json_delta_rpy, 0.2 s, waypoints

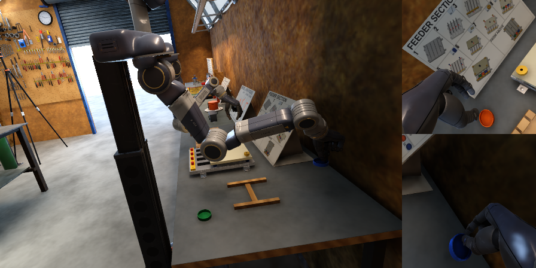R 608 -256 127, 11 6 -99, 87 48 12, 0, tips 15 41 124, 17 54 125, 6 45 63, -10 43 56, -22 42 51. L 406 347 142, -1 0 -100, -94 34 1, 27, tips 15 -26 124, 24 -68 126, 6 -68 125, -10 -41 66, -21 -39 59. Base. Camera 192 -949 519, 1 94 -33, 99 -5 -14

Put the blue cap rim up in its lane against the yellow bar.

{"right": {"position": {"x": -0.5, "y": -0.3, "z": 0.2}, "thumb": {"thumb_x": 0.8, "thumb_y": 6.3, "thumb_z": -2.1}, "index": {"index_x": 1.0, "index_y": -6.5, "index_z": -2.2}, "middle": {"middle_x": 0.0, "middle_y": 0.0, "middle_z": -0.1}, "ring": {"ring_x": -0.1, "ring_y": 0.3, "ring_z": -0.1}, "little": {"little_x": 0.4, "little_y": 0.0, "little_z": -0.1}}, "left": {"position": {"x": -0.6, "y": -0.3, "z": 0.3}, "rotation": {"roll": -0.1, "pitch": -0.1, "yaw": 0.0}, "thumb": {"thumb_x": -0.1, "thumb_y": -0.3, "thumb_z": -0.1}, "index": {"index_x": 0.0, "index_y": 0.1, "index_z": 0.0}, "middle": {"middle_x": 0.0, "middle_y": -0.4, "middle_z": -0.1}, "ring": {"ring_x": -0.1, "ring_y": 0.1, "ring_z": -0.8}, "little": {"little_x": 0.0, "little_y": -0.1, "little_z": -0.5}}, "base": {"forward": -22.2, "left": 10.5, "turn_left": 0.0}}
